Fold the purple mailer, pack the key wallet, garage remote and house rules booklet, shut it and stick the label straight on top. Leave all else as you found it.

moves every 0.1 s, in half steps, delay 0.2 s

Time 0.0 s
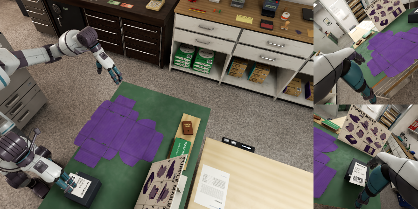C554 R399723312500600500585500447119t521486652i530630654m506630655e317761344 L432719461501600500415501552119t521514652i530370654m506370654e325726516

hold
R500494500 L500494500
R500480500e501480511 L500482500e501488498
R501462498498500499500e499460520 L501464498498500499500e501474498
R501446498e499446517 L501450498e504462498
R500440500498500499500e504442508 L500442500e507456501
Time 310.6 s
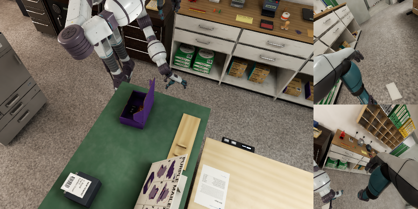C554 R522656533518598505573483566080t521508653i530608654m506608655e415638433 L552846554500600500401500489119t522527644i530358645m506357647e479741643

R589470528498510499500 L513504611500466500500e482504555
R587468527500510497500 L513504611500466500500e483502551
R592470528498510499500 L512506613502464501500e483502548
R593472529498510499500 L516506614503464500500e485500545
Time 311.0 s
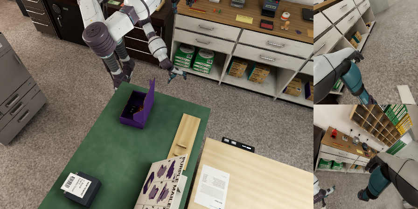C554 R541649539518598504578483560080t521508653i530608654m506608655e439638438 L556847578500600499407500464119t522527644i530358645m506357647e475742656

R589472528498508499500 L514506604503468500500e489500541
R555482518500506497500 L510504566501480498500e494498526
L503500524e496500507
R497498497
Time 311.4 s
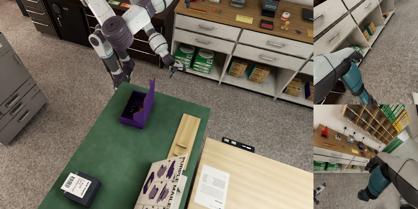C554 R560643545518598502581484556080t521508653i530608654m506608655e458635446 L559848600500600499418500443119t522527644i530358645m506357647e472743666

L497500497502500501500
hold
L503500500
hold
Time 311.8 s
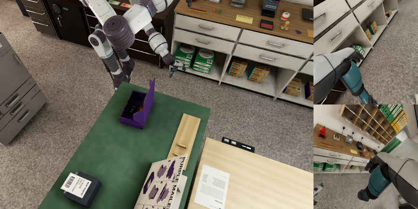C554 R560643545519598502582483555080t521508653i530608654m506608655e460635447 L558848601500600500419500442119t522527644i530358645m506357647e471743667

R500500500
hold
R501500498 L500498500
hold
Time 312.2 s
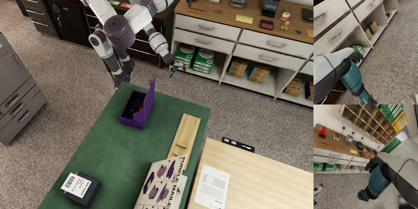C554 R560643545519598502582483555080t521508653i530608654m506608655e460635447 L559848601500600500419500442119t522527644i530358645m506357647e472743667

hold
hold
hold
B500501497
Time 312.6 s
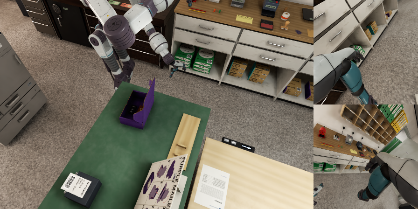C554 R561643545519598502582483555080t521508653i530608654m506608655e460635447 L559848601500600500419500442119t522527644i530358645m506357647e472743667

B500504488
B500509475
B499514462
B499519450
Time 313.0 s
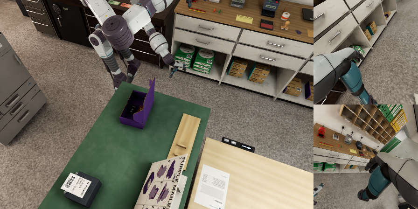C554 R559643543519598502583483553080t521508653i530608654m506608655e459635447 L559848599500600500417500444119t522527644i530358645m506357647e473743667

B500523440
B500526431
B500528425
B500529422
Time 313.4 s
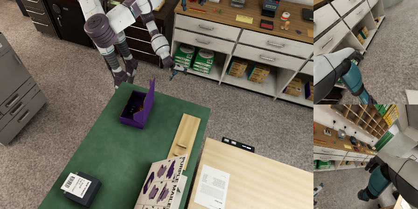C554 R551643530520598499590483540080t521508653i530608654m506608655e440635449 L560848585500600500410500457119t522527644i530358645m506357647e483743666

B501530421
B501529423
B500528426
B500525432
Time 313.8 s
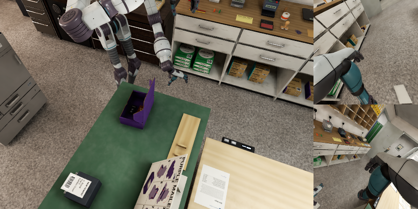C554 R536643512519598495597482519080t521508653i530608654m506608655e410635459 L557848564500600500402500478119t522527644i530358645m506357647e500743660

B500522441
R498500499 B500518451
B500514463
B500509475
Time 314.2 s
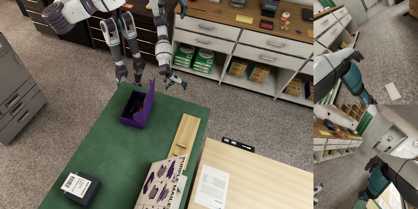C554 R521643501518598491598482500080t521508653i530608654m506608655e385635473 L551848548500600500400500497119t522527644i530358645m506357647e514743652

hold
hold
hold
hold
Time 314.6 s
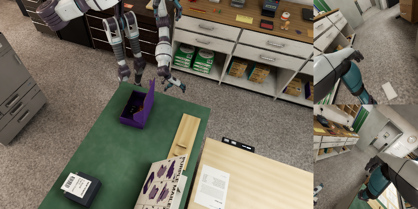C554 R516643498517598490598483494080t521508653i530608654m506608655e377635480 L549848543500600500400500503119t522527644i530358645m506357647e519743648

hold
hold
R500504500 L499504502
R501518498502500501500e508528494 L495516506502500501500e499510504
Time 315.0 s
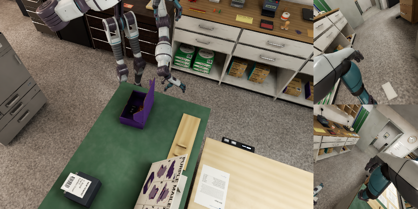C554 R516643498517598490598483494080t521508653i530608654m506608655e377635480 L549848543500600500400500503119t522527644i530358645m506357647e519743649

R501532496e518556489 L492530512e500524506
R504548495503500503500e523576483 L490544515e502540510
R503544497e522578480 L498542506500500500500e505546507
R502550501e521582481 L500548500e503550500
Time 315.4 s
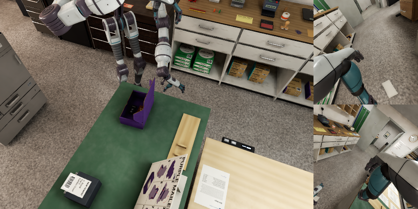C554 R516647497516598491598483494080t521508653i530608654m506608655e378641479 L547852545499600501400499503119t522527644i530358645m506357647e518745649

R500552503e519584484 L501554498500500500500e500552497
R500544500e519574484 L500546497e501552498
R500538500e517564486 L501538496e505550504
R499538502e517560486 L503538497e505550504
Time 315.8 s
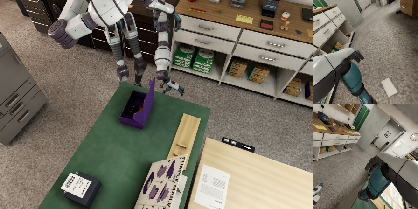C554 R516659497516598492598484494080t521508653i530608654m506608655e383658475 L546864546499600502400499503119t522527644i530358645m506357647e519755650

R500540503e516562487 L503540497e503550503
R500538503e515560489 L501538498e505548504
R500538500e513558490 L503538497e503546503
R500538500e513554490 L503538497e503546503
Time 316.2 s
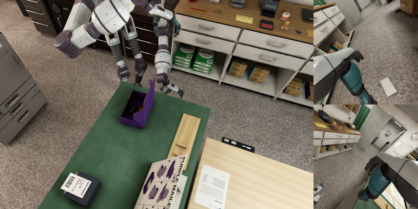C554 R516668497516598492598484494080t521508653i530608654m506608655e386672472 L547872546499600501400499503119t522527644i530358645m506357647e519765650

R500540500e512556492 L501540496e502548501
R500538500e514554493 L503536497498500499500e503546503
R500538500e512554495 L503538497e502544501
R500534503498500499500e511550493 L503538497e502542501
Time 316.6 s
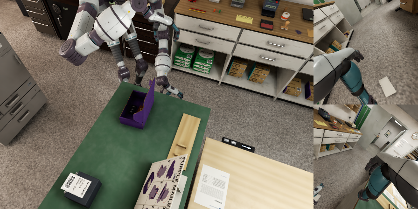C554 R516676497516598492598484494080t521508653i530608654m506608655e389683470 L547880545499600501400499503119t522527644i530358645m506357647e520775651

R500538503e510552495 L501538496e503542500
R500538500e510552495 L500538497e503542500
R500540500e511552496 L501542498e500542500
R500540500e511552496 L501542498e500542500
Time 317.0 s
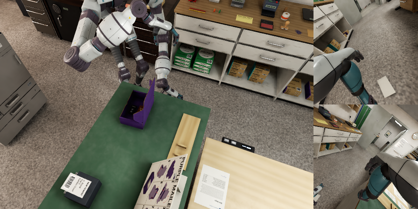C554 R516683497517598491598483494080t521508653i530608654m506608655e391694469 L548887545499600501400499503119t522527644i530358645m506357647e521784651

R500542500e511552496 L503540497498500499500e501542498
R500540500e510552498 L503540497e501542498
R499538502e511550496 L503540497e501540498
R499532502e514546496 L503532497e502540501
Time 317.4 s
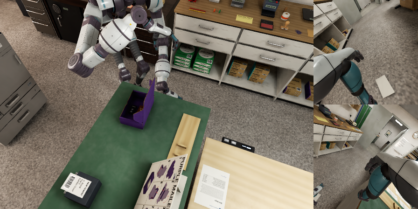C554 R516692497516598491598483494080t521508653i530608654m506608655e393705468 L548897544500600500400500503119t522527644i530358645m506357647e521793650

R502524501498500499500e514538496 L503522497e505534504
Re513524498 L503512497e503520503
R500502500 L503504497e501504498
hold
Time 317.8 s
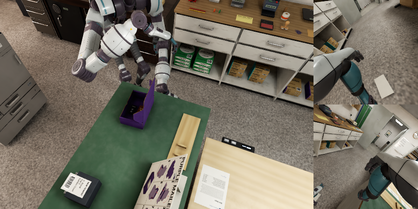C554 R516698498517598491598482494080t521508653i530608654m506608655e395715467 L548903543500600500400500503119t522527644i530358645m506357647e521801651

hold
L499502502
R500502500
L499502502
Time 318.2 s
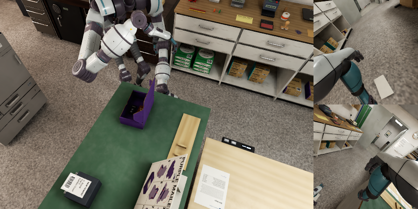C554 R516698498517598490598482494080t521508653i530608654m506608655e396716467 L549903543500600500400500503119t522527644i530358645m506357647e521801650

R500500500e505504497 L499508502e500506503
Re510506495 L499514502e500512503
R500500500e512508495 L499522502e500518503
Re514508493 L500526500e500522500
R500498500e516510490 L499532502e500528500
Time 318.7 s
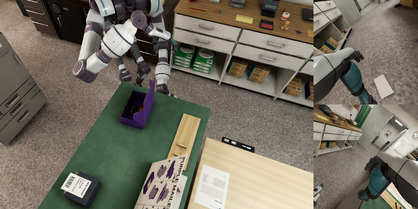C554 R516698498517598490598482494080t521508653i530608654m506608655e397717467 L548904543500600500400500503119t522527644i530358645m506357647e521803650

R500498500e519512490 L499534502e500534503
Re520512488 L499538502e500538503
Re522514487 L500542500e500540500
Re522514487 L500544500e500542500
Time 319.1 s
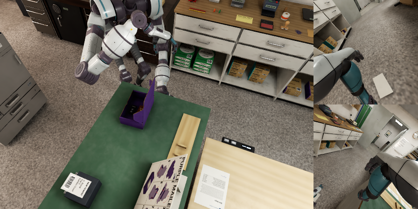C554 R516698498517598490598482494080t521508653i530608654m506608655e400719465 L548910544500600500400500503119t522527644i530358645m506357647e521808650

Re524514487 L500546500e500542500
Re524514487 L500544500e502542501
Re524514487 L501542498e503542500
Re524514487 L501540498e503542503
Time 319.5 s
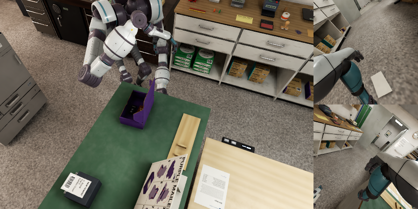C554 R516698498517598490598482494080t521508653i530608654m506608655e404722463 L548920544500600500400500503119t522527644i530358645m506357647e521817650

Re523512488 L501536498e503540503
Re519510490 L500532500e502534501
R502500501e515508492 L501526498e502528501
R500502500e512506495 L500520500e502522501
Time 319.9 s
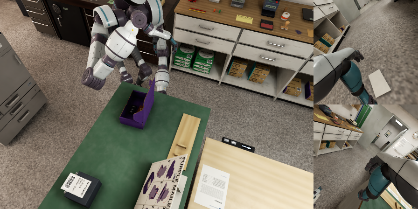C554 R516698498517598490598482494080t521508653i530608654m506608655e409726460 L548928544500600500400500503119t522527644i530358645m506357647e522826650

Re510506495 L501514498e502516501
L501508498
hold
hold
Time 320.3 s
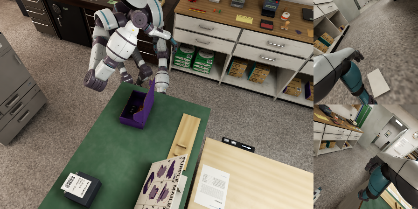C554 R516698498517598490598482494080t521508653i530608654m506608655e411727459 L548932543500600500400500503119t522527644i530358645m506357647e522831650

hold
hold
hold
L506536502t500497502i500502502m500503502
L513570503t500496503i500503503m500504503
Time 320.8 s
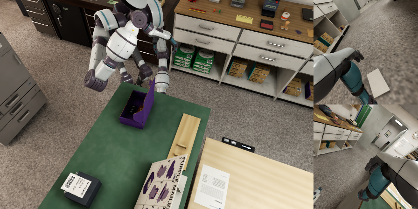C554 R516698498517598490598482494080t521508653i530608654m506608655e411727458 L548933543500600500400500503119t522527644i530358645m506357647e522831650

L516588503498498499500i500504503
L514586502t500496501i500503501m500501500e495506454
L509592502t500502499i500502501m500501501e493506444
L506594500t500500499m499500500e486504433
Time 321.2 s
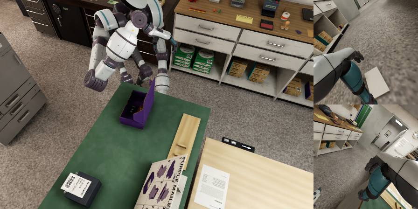C554 R516698498517598490598482494080t521508653i530608654m506608655e411727458 L551944543500600500400500502119t522523647i530360648m506360649e521832645

L497578500t500497501i500503502m500503501e485502440
L499552502t500499500i501500500m499500500
L500532500t500500501
L500522500t500502500i500498499m500499500
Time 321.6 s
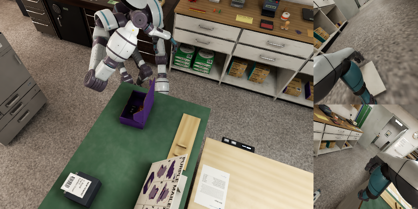C554 R516698497517598490598482494080t521508653i530608654m506608655e411727458 L552963544500600500400500502119t521522646i529362649m506361650e518833632

L500516500
L499516502
L499516502m502499501
Lt501499500
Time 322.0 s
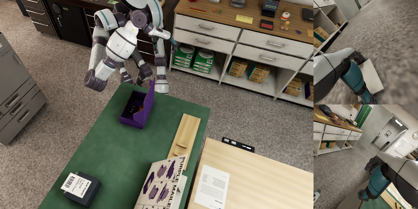C554 R516698498517598490598482494080t521508653i530608654m506608655e411727458 L552967544502600500400502501119t521523647i530362648m505362649e517833627

Lm502498501
hold
Lt501498501i500502501m502499501
L500514503t501494503i500506503m501503503
L500512503t501491505i500509505m501507505
L500510503t501488506i500510505m501510506
Lt501487506i500511504m501511505
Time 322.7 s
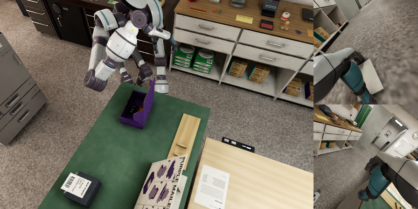C554 R516698498517598490598482494080t521508653i530608654m506608655e411727458 L552967543502600500400502501119t520523647i530363649m505362649e517833627

L499512504t501486504i500511502m501513503
L497510503t501485504i500507501m501514503
Lt501495502i500500501m501514502
Lt500498500
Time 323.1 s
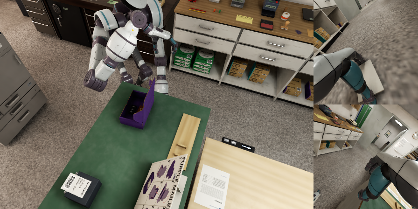C554 R516698498517598490598482494080t521508653i530608654m506608655e411727458 L552966543503600500400503501119t521519650i530375654m504364652e517833627

Lt500499500
hold
hold
L495510503
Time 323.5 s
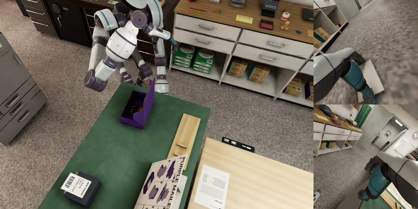C554 R516698498517598490598482494080t521508653i530608654m506608655e411727458 L553966544502600500400502502119t521518650i530374655m505368652e517833628

hold
Lt500497502i500499500m501498500
Lt500488504i500504501m501499500
hold
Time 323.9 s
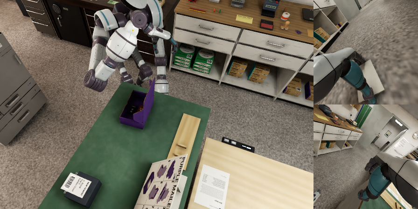C554 R516698498517598490598482494080t521508653i530608654m506608655e411727458 L553966544503600500400503502119t521518650i530374655m505369652e517833628

Lt500490503m501502500
Lm501503501
hold
hold
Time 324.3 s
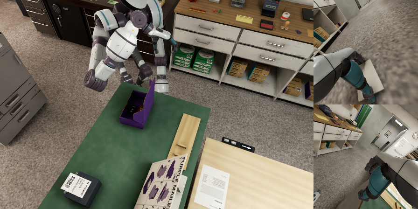C554 R516698498517598490598482494080t521508653i530608654m506608655e411727458 L552966544502600500400502502119t521515651i530373654m505366651e517833628

L499504502
L499498502
L500492503t500491503i500507502m500504501
L500488503t500491503i500509503
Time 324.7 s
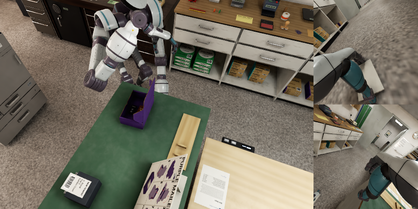C554 R516698498517598490598482494080t521508653i530608654m506608655e411727458 L552966544501600500400501502119t521514652i530373654m506366652e517833629

L500482500
L500480500t501490503i499511503
L500478500t500489503i499505501
L500478500t500492502i500501500m500501501
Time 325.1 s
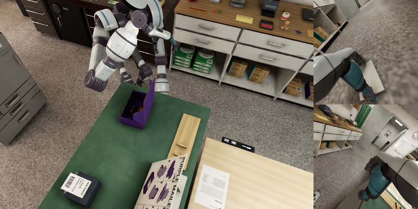C554 R516698498517598490598482494080t521508653i530608654m506608655e411727458 L552963544501600499400501502112t521507654i530380657m506370653e518833632

L500474500t500505498i500490497m500498500
L500474500t500505498i501492497m500501502
L499482502i500492497m500504501
Li500495498m500509501
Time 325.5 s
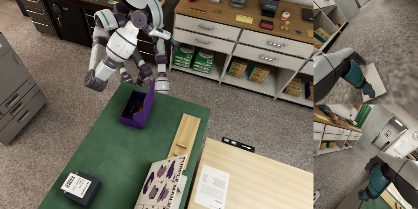C554 R516698498517598490598482494080t521508653i530608654m506608655e411727458 L552957544500600499400500502107t521503655i529383657m506369653e519833636

Li500495498m500505500
Lm500505500
Li500492498m500501500
Lt500492501i500495499m500503500
Lt500499500i500493498
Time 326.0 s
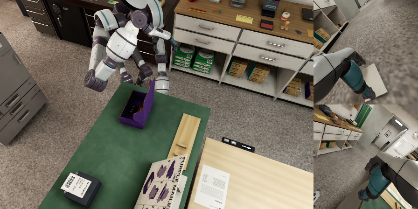C554 R516698498517598490598482494080t521508653i530608654m506608655e411727458 L552956544500600500400500502106t521505653i529382657m506376654e519833638

L500502500500502500500t500506499m500496500
L497506500500504500500t500513498i500494498m500491500
L496512502502506501500t500513497i500492497m500488499
L497514503t500513495i500490495m500489496
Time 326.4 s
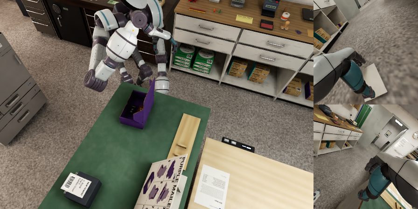C554 R516698498517598490598482494080t521508653i530608654m506608655e411727458 L552956544500600500400500502104t521502654i529376655m506379654e519833638

L499514502i500492496m500492496
L498514499
L500516500t504502499
L500516503t501501499
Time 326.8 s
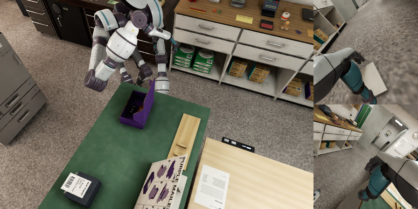C554 R516698498517598490598482494080t521508653i530608654m506608655e411727458 L551959544500600500400500505119t521520649i529365651m506365651e519833637

L499516502
L500516500t498500499
L501516498
L500516500
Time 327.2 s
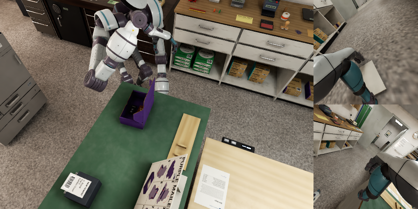C554 R516698498517598490598482494080t521508653i530608654m506608655e411727458 L551962544500600500400500505119t523521648i530363650m506363650e518833634

L498516499
L500514500
L502510501
hold
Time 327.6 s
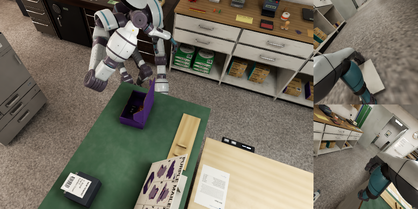C554 R516698498517598490598482494080t521508653i530608654m506608655e411727458 L551965544500600500400500505119t522521647i530363650m506363650e517833631

Lm500499500
hold
hold
Lt500498501i500504502m500501502
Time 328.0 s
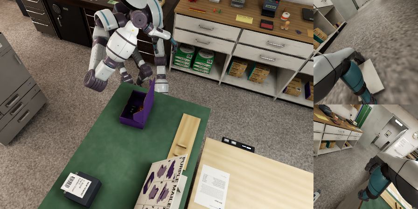C554 R516698498517598490598482494080t521508653i530608654m506608655e411727458 L551966544501600500400501505119t522521647i530363650m506363650e517833630

Lt500495504i500507504m500505504
L500502503t500492505i500510505m500508505
Lt500490504i500511503m500511503
L499504502t500488503i500510502m500514502
Lt500496501i501500500m500503500
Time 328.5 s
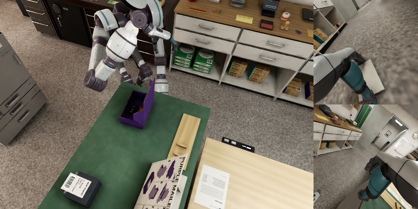C554 R516698498517598490598482494080t521508653i530608654m506608655e411727458 L551965544502600500400502505119t521517651i529371654m506365653e517833630

L496504502t500491503i501500500
Lt500490503i500501500
Li500503501m500499501
Lt501493502m500500501
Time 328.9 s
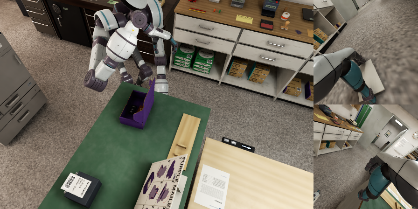C554 R516698498517598490598482494080t521508653i530608654m506608655e411727458 L551965544501600500400501505119t521514652i530373655m506369653e517833630

hold
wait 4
L500508503499500504500
L502512501499500507500
L502516501501500511500i499505502
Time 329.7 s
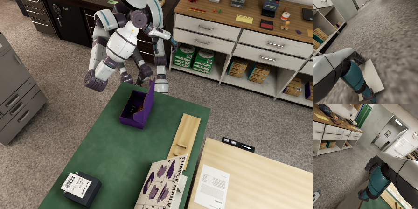C554 R516698498517598490598482494080t521508653i530608654m506608655e411727458 L551965544501600500400501505119t521513652i530373654m506369653e517833630

L500520503500502513500
L500524506500502516500t500493502i500504501m501501501
L500528506
L500532506500500518500t500490503i500507502m501503503
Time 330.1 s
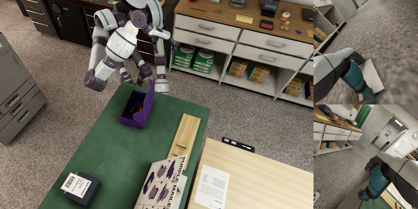C554 R515698498517598490598482494080t521508653i530608654m506608655e411727458 L552965544500600500400500505119t522513652i530372654m504369652e517833630

L498534506
L498536506500502521500t500488503i500509502
hold
L496538507t501487503m502503504
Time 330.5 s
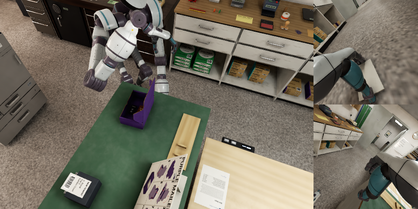C554 R515698498517598490598482494080t521508653i530608654m506608655e411727458 L552965543499600500400499504119t521513652i530372654m504371651e517833629

hold
Lt501486504i500510503
hold
hold
